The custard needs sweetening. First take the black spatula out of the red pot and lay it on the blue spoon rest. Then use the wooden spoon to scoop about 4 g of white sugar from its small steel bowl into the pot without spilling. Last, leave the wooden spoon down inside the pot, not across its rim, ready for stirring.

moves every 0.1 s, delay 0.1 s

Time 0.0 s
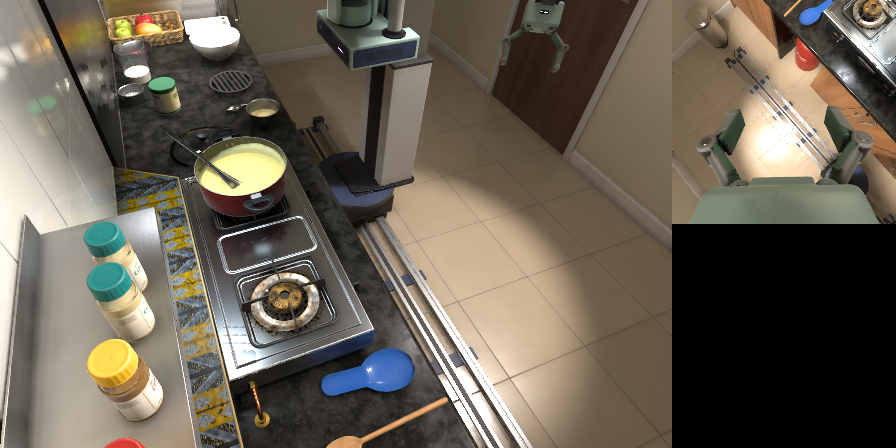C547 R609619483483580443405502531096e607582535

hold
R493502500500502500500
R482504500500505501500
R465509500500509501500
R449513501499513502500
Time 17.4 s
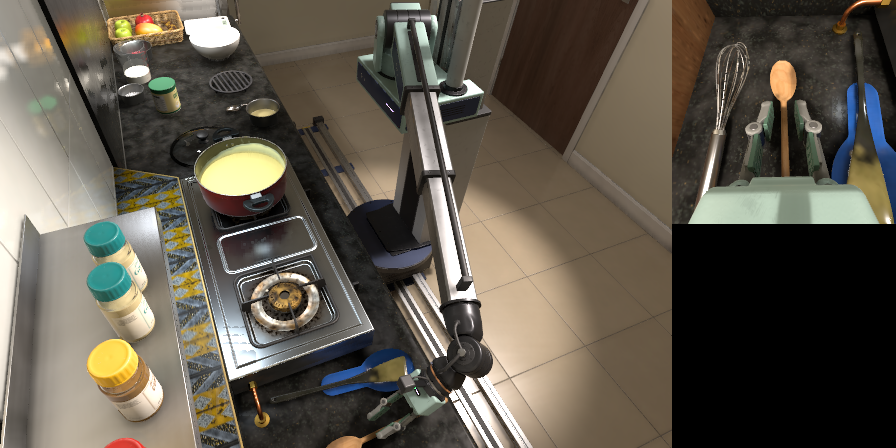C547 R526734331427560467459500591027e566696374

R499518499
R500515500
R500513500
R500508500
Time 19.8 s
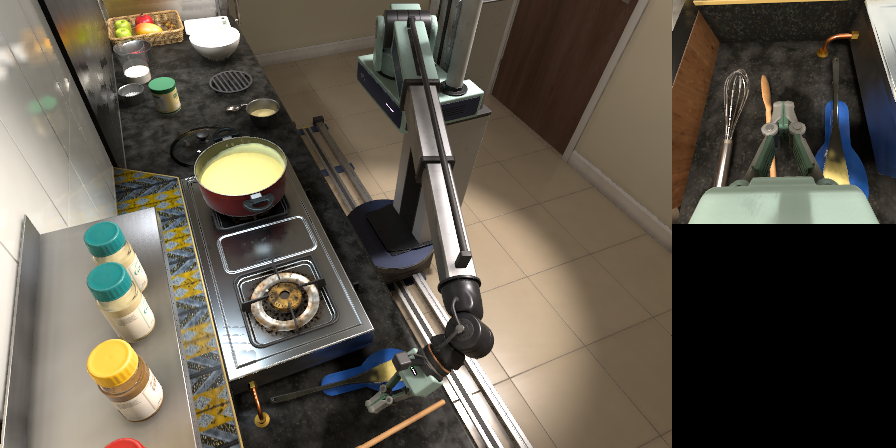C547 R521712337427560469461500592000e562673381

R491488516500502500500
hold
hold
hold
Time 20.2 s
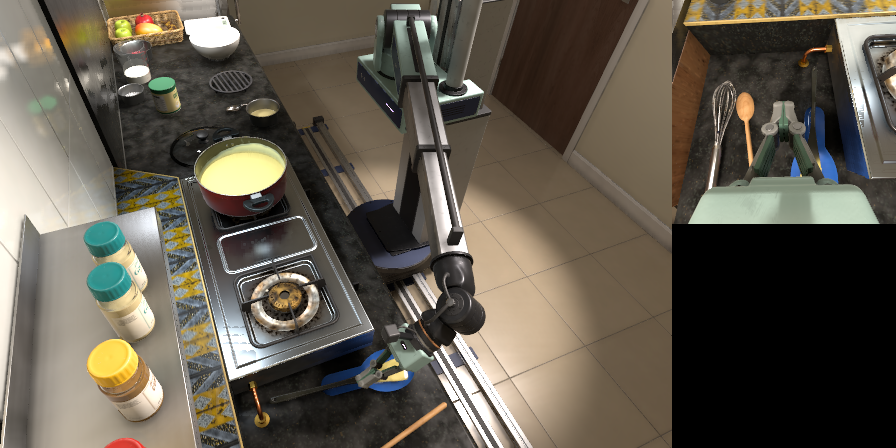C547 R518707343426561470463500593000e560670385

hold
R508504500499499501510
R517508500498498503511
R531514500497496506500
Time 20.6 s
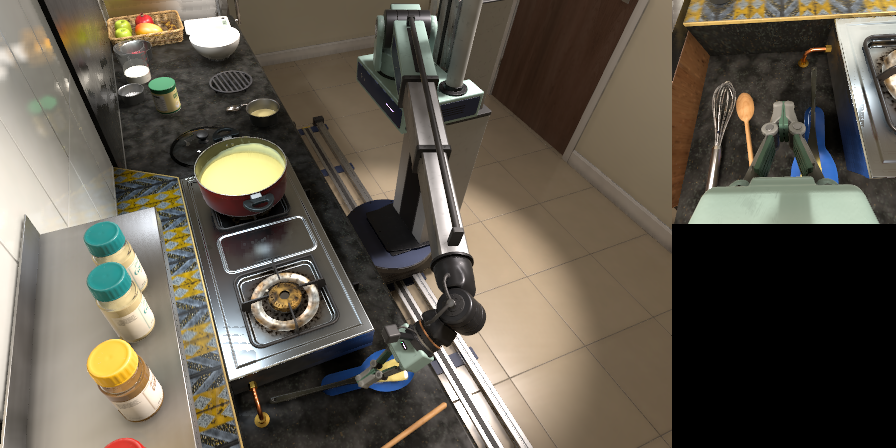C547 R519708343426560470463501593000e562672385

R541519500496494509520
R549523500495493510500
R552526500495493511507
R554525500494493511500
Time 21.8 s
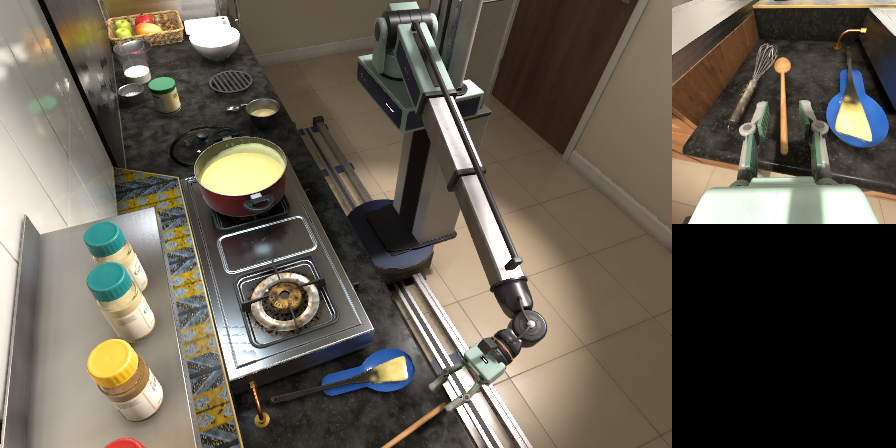C547 R560727343420531449446500584038e601703396

R500500500
hold
hold
R498509499500500500495
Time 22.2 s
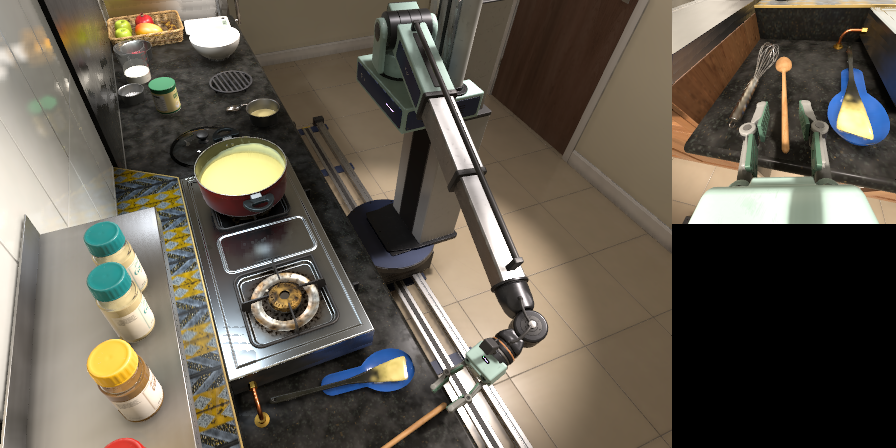C547 R561727343420531449446500584038e601703396

R497519498500500500490
R496528497
R495531497
R496528498
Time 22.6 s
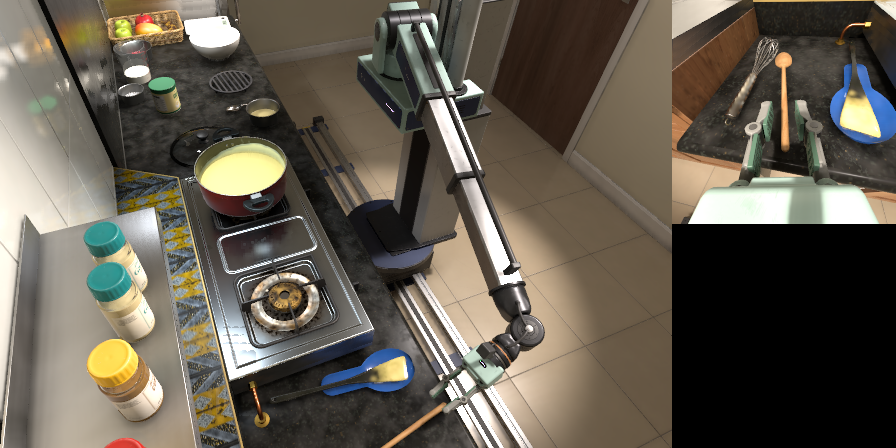C547 R560733343420531449446500584028e600710395

R497523499
R499517499
R500514500
hold
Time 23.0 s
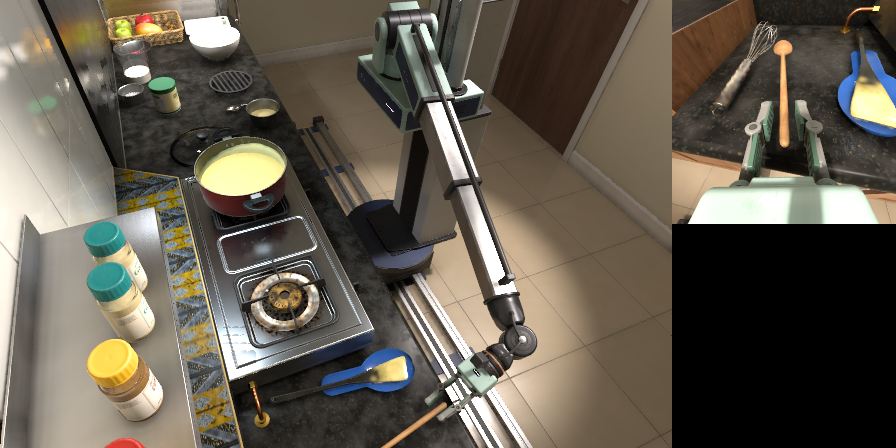C547 R559741342420531449446500584028e599716394

R500505500
hold
R500501500500500500490
R500501500500500500490
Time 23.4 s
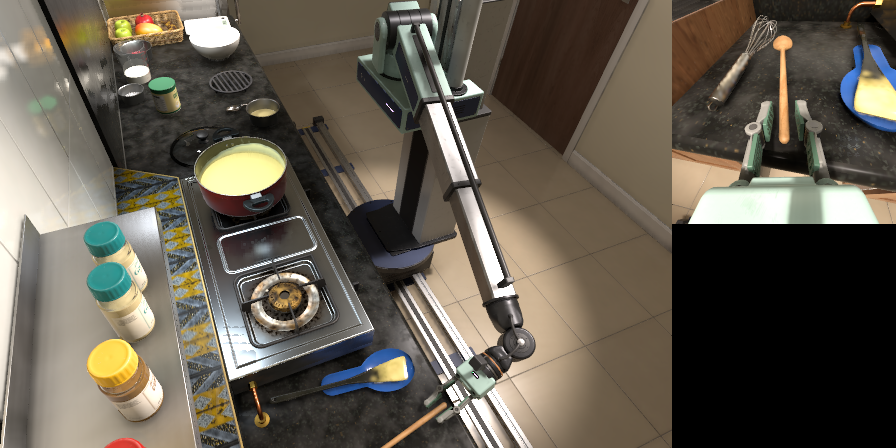C547 R559743342420531449446500584028e600717394

R500501500500500500490
R500501500500500500490
R500501500500500500491
R500501500500500499491
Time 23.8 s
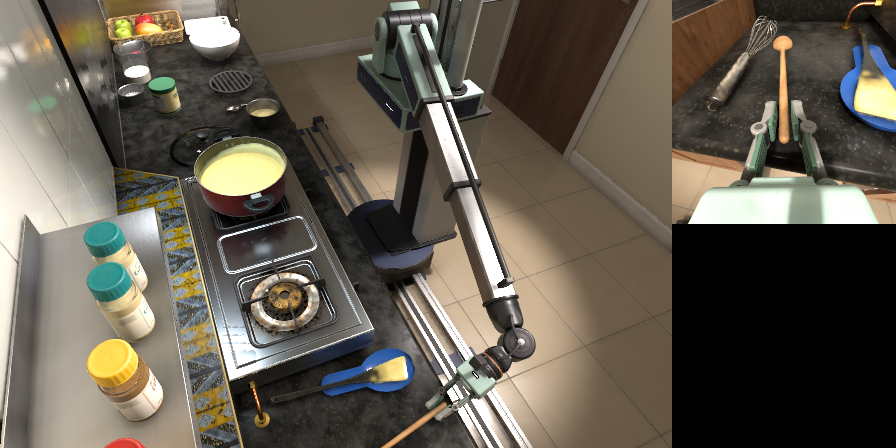C547 R559743342420530449446500584017e600718395

R500501500500500499494
R500501499500500499494
R500501499500500500494
hold
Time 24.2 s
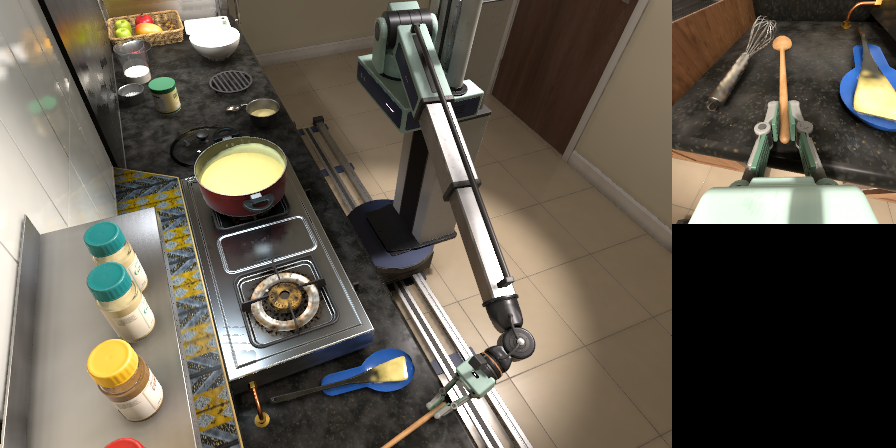C547 R559743342420531449446500584011e599717395

hold
hold
R503500501500502500500
R506498503500505500500
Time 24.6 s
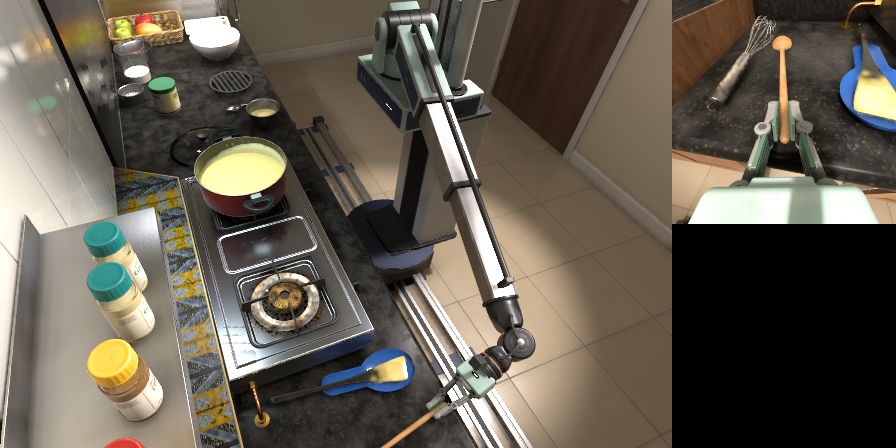C547 R559743342420531449446500584011e600717394

R510495505500507500500
R513491507500508501500
R516485510499507501500
R519481512499506501500
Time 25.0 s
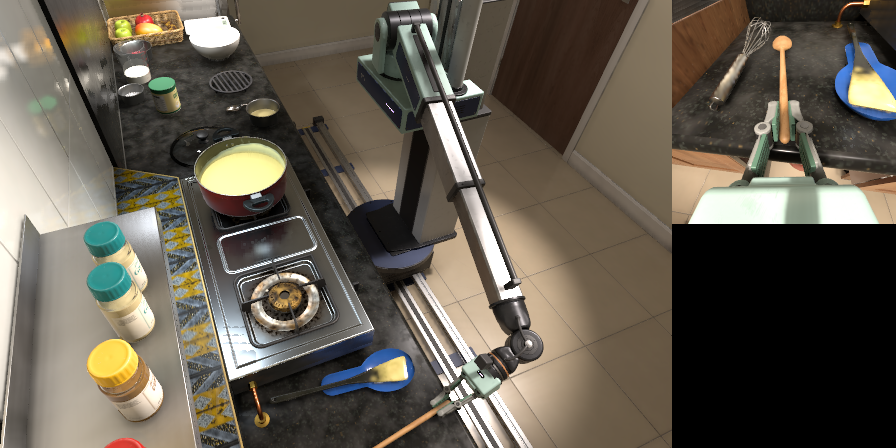C547 R562741344416531455453500588011e605715393

R517481511499505501500
R514485509
R508491505500502501500
R504496502
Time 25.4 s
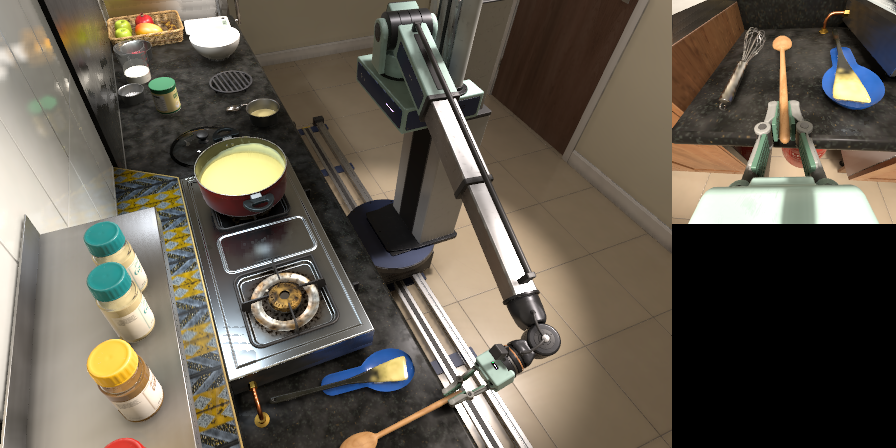C547 R568735348413530459458500591011e611711394

hold
hold
hold
hold
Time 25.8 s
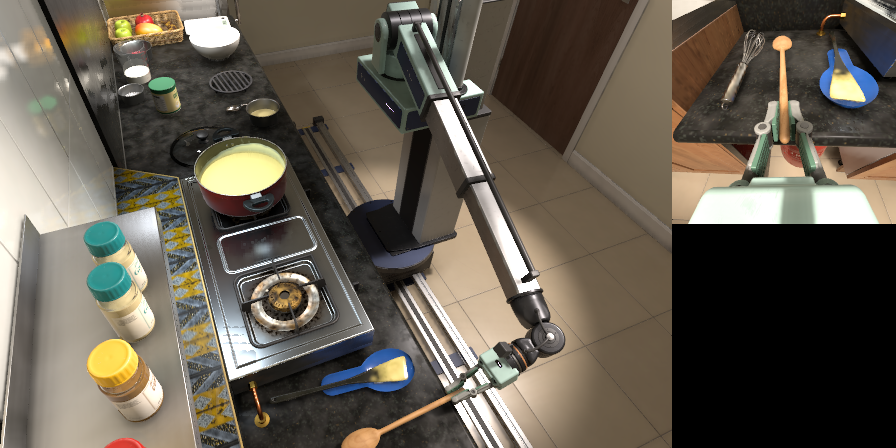C547 R568735348413529460458500591011e611711394

R501500501495500498500
R502500502489500495500
R503500503484500493500
R503500504481499491500
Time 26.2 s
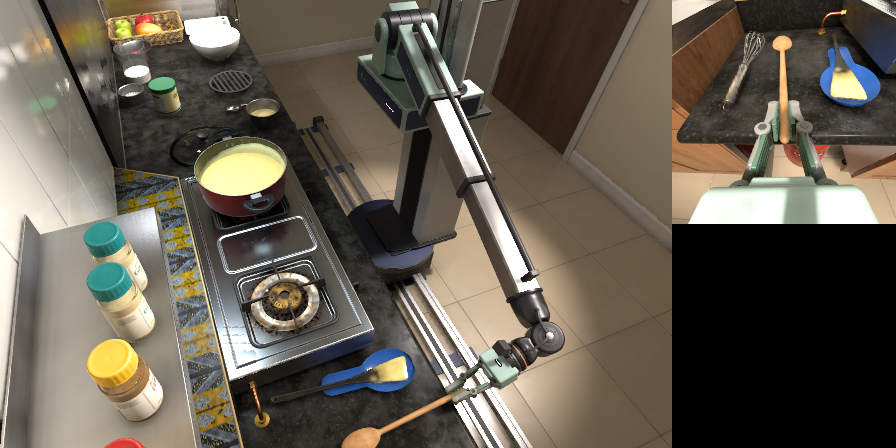C547 R568735348414529458458508591011e611711396

R503500504479499491500
R504500504478499490500
R504500504478500490500
R504500504478500490500
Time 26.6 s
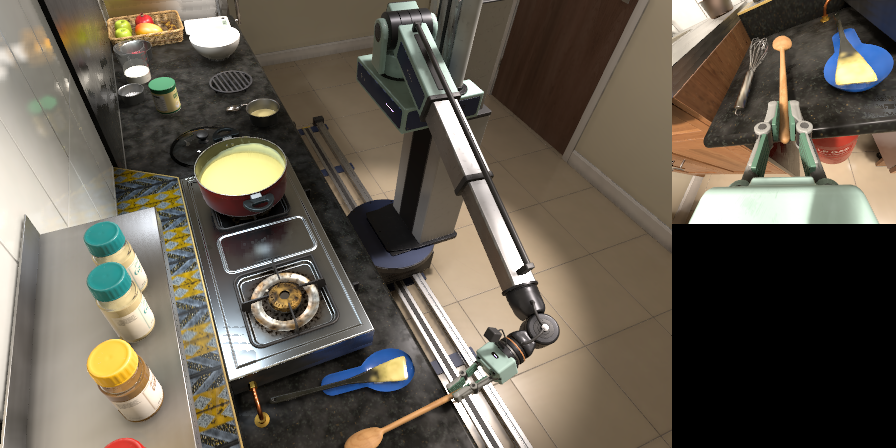C547 R570735349418527450460534585011e610712401

R504501503478500490500
R504501503478500490500
R504502503479500490500
R504502504479499491500
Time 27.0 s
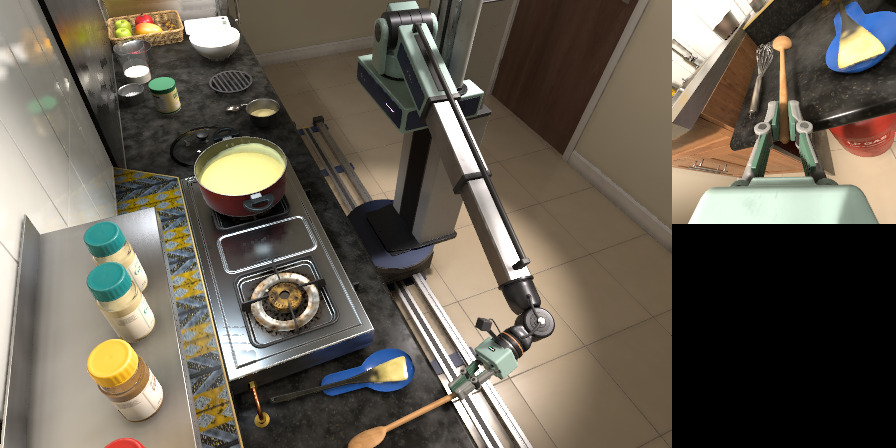C547 R571735351421524444466559573011e610714406

R504502504479499491500
R504502503478499490500
R504503503478500490500
R504504503478500490500
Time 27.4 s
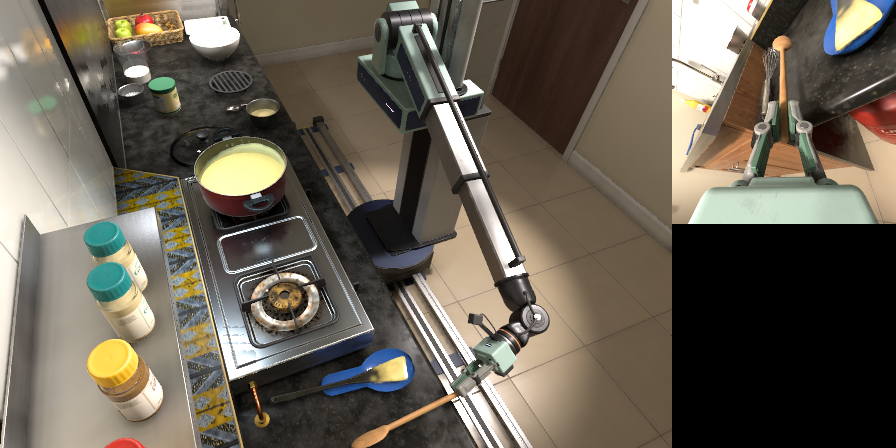C547 R572736352424518438474579555011e609718410

R504504503478500490500
R504504503478499490500
R504504503478499490500
R504504503479499491500
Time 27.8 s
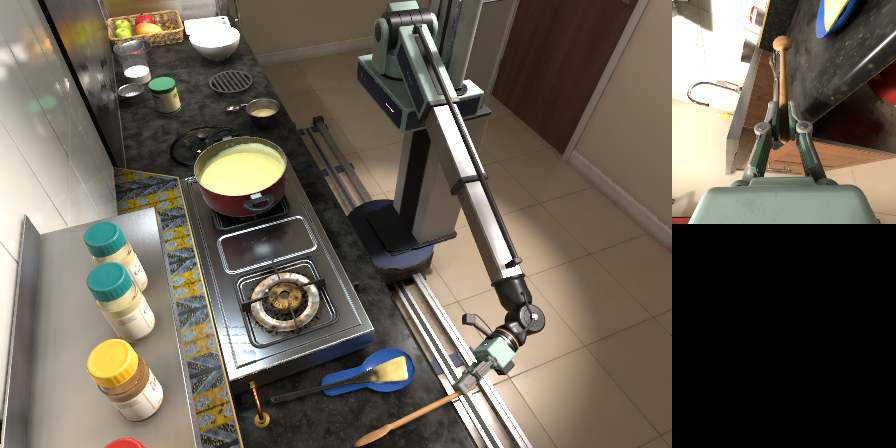C547 R574737353426510434484593532011e610723413

R504504502479499491500
R504504502479500491500
R504504502478500490500
R503504502478500490500
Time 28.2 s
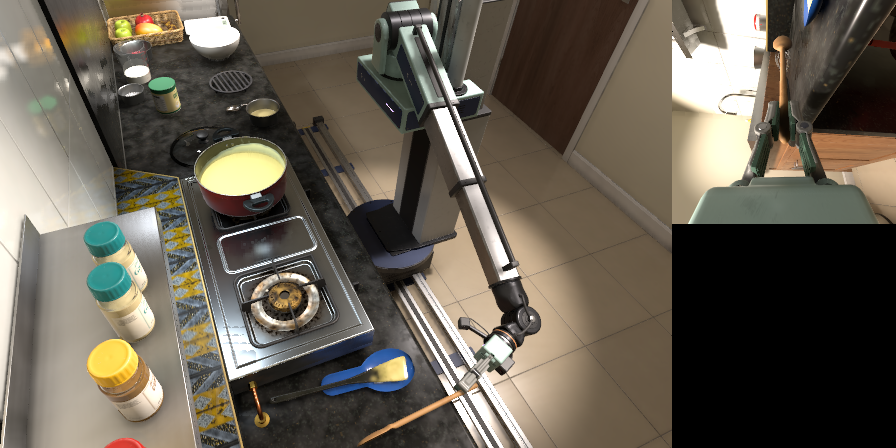C547 R575738354427502432495600508011e610729414

R503505501478499490500
R502506501478499490500
R502506500478499490500
R501505500478500490500
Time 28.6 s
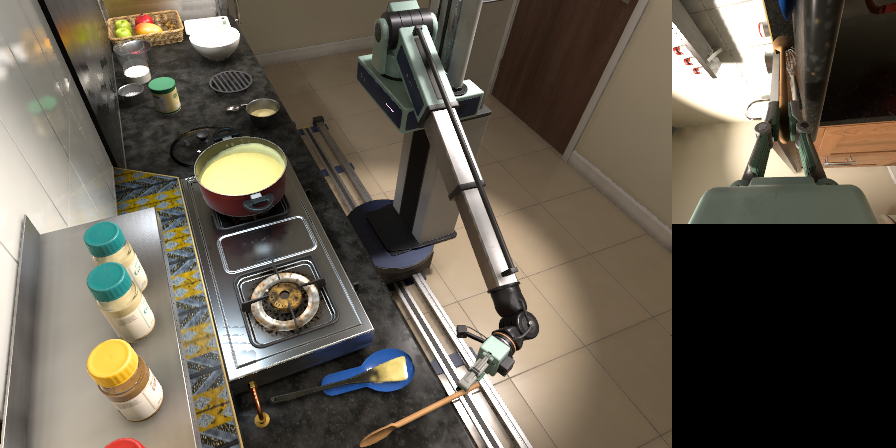C547 R576740354427493432507598482011e611735414

R501505500478500491500
R500505500479500491500
R500506500479499491500
R501506499478499490500
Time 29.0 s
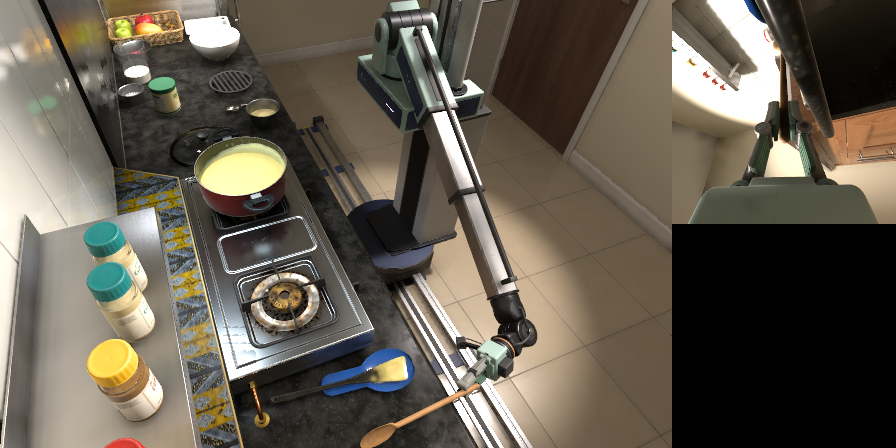C547 R576742354426484435518589458011e612741412

R501506499478499490500
R501505499478499490500
R501505499479500490500
R501505499480500491500
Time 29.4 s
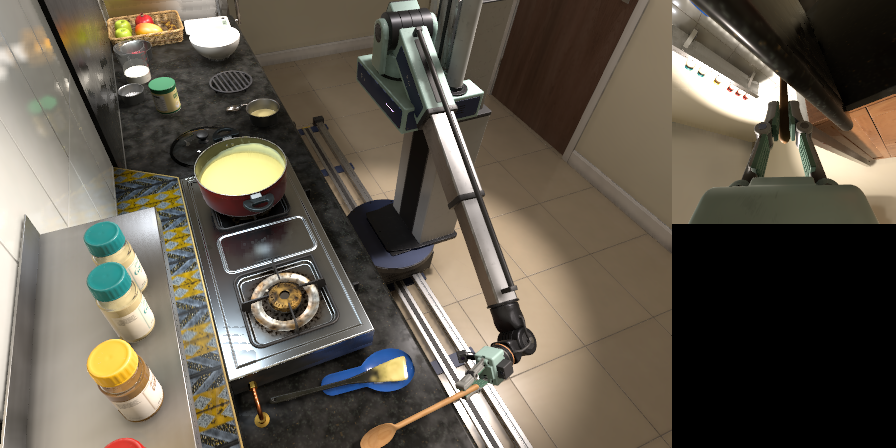C547 R576744354424476440530570435011e613746409

R501507499484500493500
R500508500490500496525
R500506500495500498500
hold
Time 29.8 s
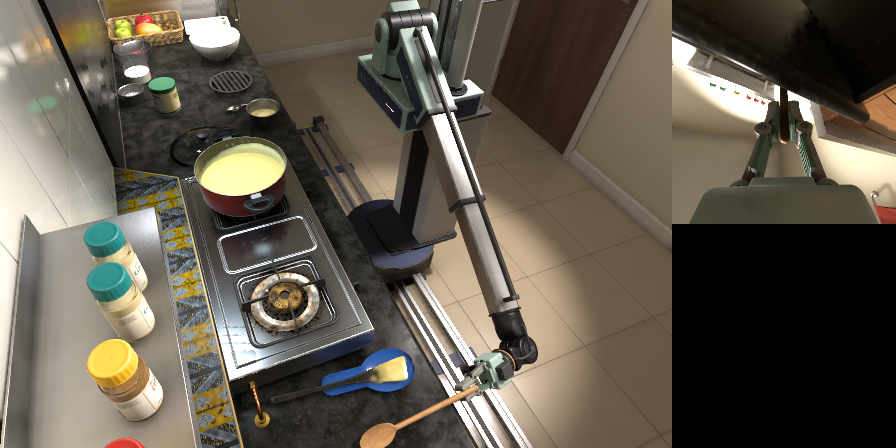C547 R577746353422473444534558426019e615750407

hold
hold
hold
hold
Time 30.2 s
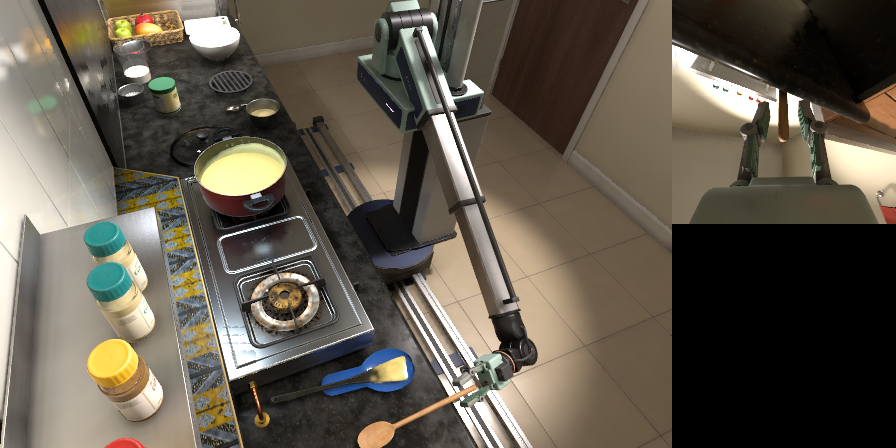C547 R577747353422473444534557425036e615751407

hold
hold
hold
hold
